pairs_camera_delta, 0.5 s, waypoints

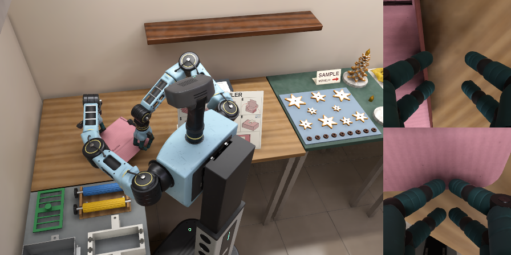R -230 86 1650, -5 66 75, 61 -58 55, 2, tips 19 -9 130, 19 9 131, -19 9 131, -19 -9 131. L -480 14 1684, -16 59 79, -78 -56 26, 32, tips 18 26 131, 19 -22 130, -19 -22 130, -19 25 131. Base. Camera 1351, 3 -68 -73

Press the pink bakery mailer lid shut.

R: position x=+7 y=+28 z=+21 rotation rx=+4.5 ry=-5.1 rz=+4.4 grip=+2 thumb thumb_x=+0 thumb_y=+0 thumb_z=+1 index index_x=+0 index_y=-1 index_z=+0 middle middle_x=+0 middle_y=+0 middle_z=+0 ring ring_x=+0 ring_y=+0 ring_z=+0 | L: position x=-1 y=+3 z=+3 rotation rx=+0.3 ry=-0.4 rz=-0.1 grip=+5 thumb thumb_x=+0 thumb_y=+1 thumb_z=+0 index index_x=+0 index_y=-6 index_z=+2 middle middle_x=+0 middle_y=-7 middle_z=+2 ring ring_x=+0 ring_y=+0 ring_z=+0 | base forward=+0 left=+0 turn_left=+0.0
